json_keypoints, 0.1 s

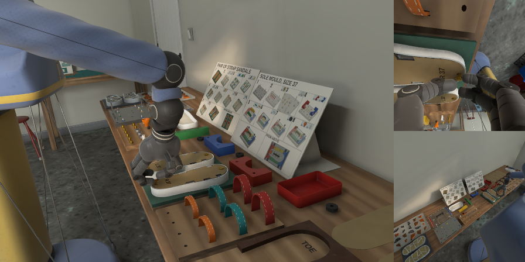R 567 -500 43, -26 42 -87, -93 -34 11, 5, tips 0 -16 159, 15 14 161, -15 8 159. Base. Camera 672 -1405 474, 3 95 -32, 99 -7 -9
{"arm": {"points": [598.5, -551.0, 147.0, 578.8, -496.0, 41.4, 555.6, -504.6, 44.2], "thumb": [0.0, -16.0, 159.3], "index": [15.2, 14.3, 161.1], "middle": [-15.2, 8.5, 159.2]}, "base": [0.0, 0.0, 0.000]}

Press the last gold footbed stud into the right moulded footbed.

{"arm": {"points": [598.7, -550.6, 144.9, 576.8, -496.5, 39.6, 558.1, -503.4, 41.8], "thumb": [0.0, -12.2, 157.3], "index": [15.2, 8.4, 158.1], "middle": [-15.2, 8.0, 159.2]}}
